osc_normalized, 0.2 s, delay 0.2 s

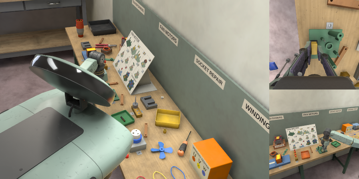R 691 460 47, 10 1 -99, 86 -50 8, 17. Base. Camera -246 -538 1037, 64 51 -58, 64 -77 3

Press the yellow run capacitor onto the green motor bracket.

[0.006, 0.000, -0.054, 0.000, 0.000, 0.000, 1.00, 0.000, 0.000, 0.000]
